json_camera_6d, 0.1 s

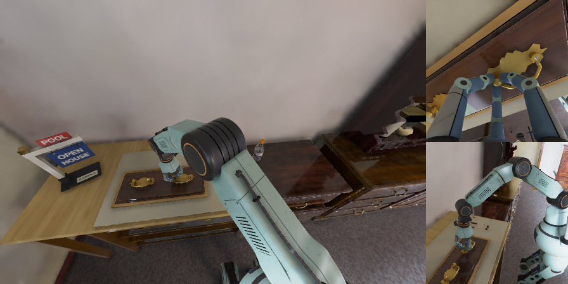R -207 178 747, 0 70 71, 58 58 -57, 12, tips 0 -14 146, 13 7 147, -13 7 146. Base. Camera 724, 0 -69 -72
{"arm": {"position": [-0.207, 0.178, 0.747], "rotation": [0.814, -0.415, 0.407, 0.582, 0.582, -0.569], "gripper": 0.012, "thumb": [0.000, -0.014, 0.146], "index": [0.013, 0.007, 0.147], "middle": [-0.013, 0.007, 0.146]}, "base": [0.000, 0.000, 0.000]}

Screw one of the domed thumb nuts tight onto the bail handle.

{"arm": {"position": [-0.207, 0.178, 0.747], "rotation": [0.813, -0.415, 0.408, 0.582, 0.582, -0.568], "gripper": 0.000, "thumb": [0.000, -0.005, 0.142], "index": [0.002, 0.000, 0.141], "middle": [-0.003, -0.001, 0.140]}, "base": [0.000, 0.000, 0.000]}
